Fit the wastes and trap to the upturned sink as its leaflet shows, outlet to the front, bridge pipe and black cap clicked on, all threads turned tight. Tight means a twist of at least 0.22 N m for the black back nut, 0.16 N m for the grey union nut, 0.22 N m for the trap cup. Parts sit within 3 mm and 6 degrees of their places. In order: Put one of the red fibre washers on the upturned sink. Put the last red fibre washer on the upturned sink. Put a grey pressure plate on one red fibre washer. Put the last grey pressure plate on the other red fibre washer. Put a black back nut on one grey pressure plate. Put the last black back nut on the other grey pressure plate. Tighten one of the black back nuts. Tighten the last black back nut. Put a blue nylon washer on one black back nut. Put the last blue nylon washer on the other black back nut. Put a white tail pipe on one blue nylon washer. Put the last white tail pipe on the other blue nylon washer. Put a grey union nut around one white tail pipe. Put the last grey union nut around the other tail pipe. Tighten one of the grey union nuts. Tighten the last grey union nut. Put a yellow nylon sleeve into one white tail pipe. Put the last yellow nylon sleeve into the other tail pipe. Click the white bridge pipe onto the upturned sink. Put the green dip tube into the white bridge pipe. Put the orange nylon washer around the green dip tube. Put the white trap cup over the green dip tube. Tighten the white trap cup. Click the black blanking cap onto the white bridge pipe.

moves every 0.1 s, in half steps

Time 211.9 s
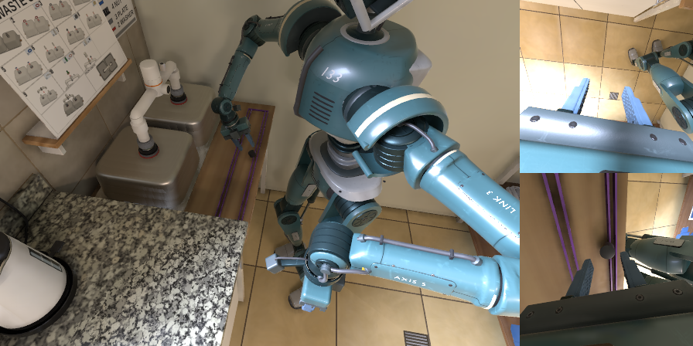C551 R494723466542590494591458505044e501627520 L532663299500600500526500596053e603592279

R520536496498500496500
R518532496
R512526499500500500470
R508516499
R504508500
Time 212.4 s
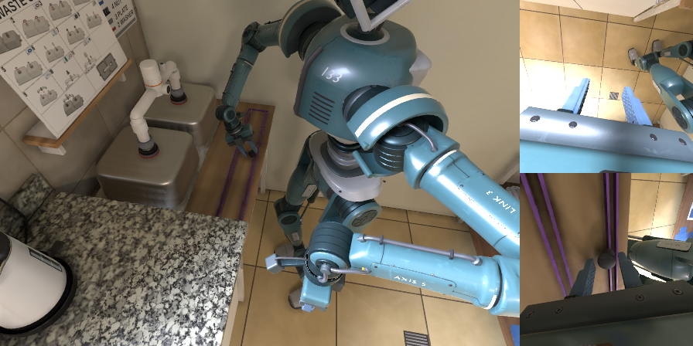C551 R498730465544590493590456505033e501631518 L532663299500600500526500596053e603592279

R502502500
R500502500
hold
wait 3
R490484501
R478462504
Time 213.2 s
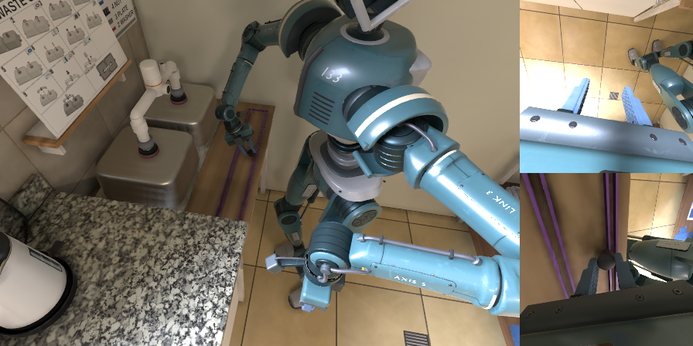C551 R496728465544590493590457505027e501631518 L532663299500600500526500596053e603592279

R463440510504500500500
R447426513508502499500
R437420518510502499500
R434418521510500501500
R434420523510500501500
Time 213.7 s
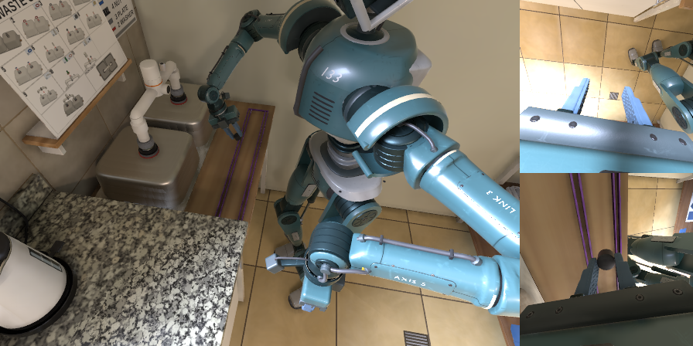C551 R481708470543590500590457501027e499622521 L532663299500600500526500596053e603592279

R434420525508502503500
R434420527508502503500
R434420529509500505500
R434420529509500505500
R436420528507502507500e488472499
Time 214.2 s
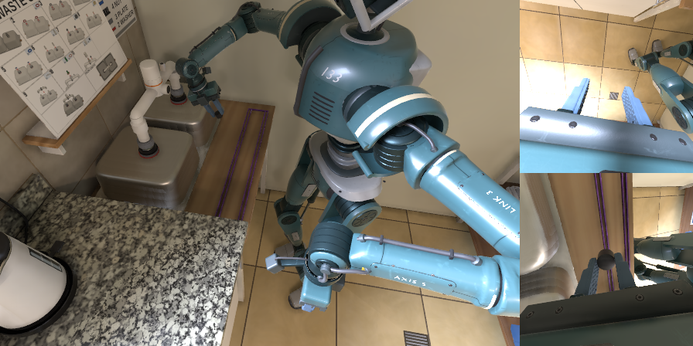C551 R463686477539592506592462497027e497615522 L532663299500600500526500596053e603592279

R435420531505502510500
R435422535505502512500
R435422537503502512500
R435424537501502514500
R435424537502502516500
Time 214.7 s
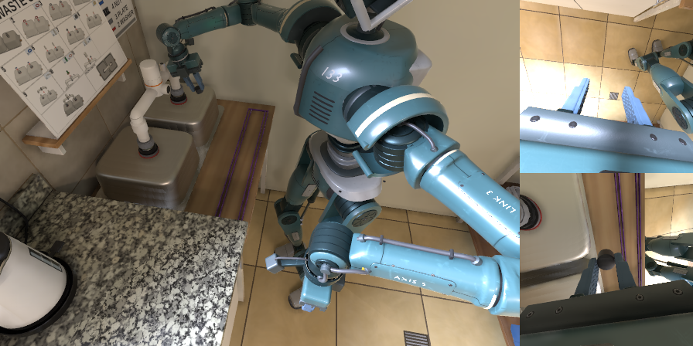C551 R445664487528596508596473494027e495609522 L532663299500600500526500596053e603591279

R435424537500502518500
R433426539498502520500
R432430543496502522500
R428438543492502523500
R428448539492502523500
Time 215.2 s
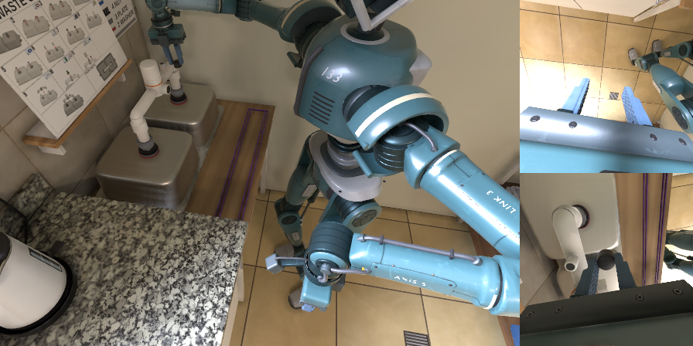C551 R427645498509600503599491492027e492605521 L532663299500600500526500596053e603591279

R436468528494502521500
R451486515495500515500
R475496507499500508500
R490500501
hold
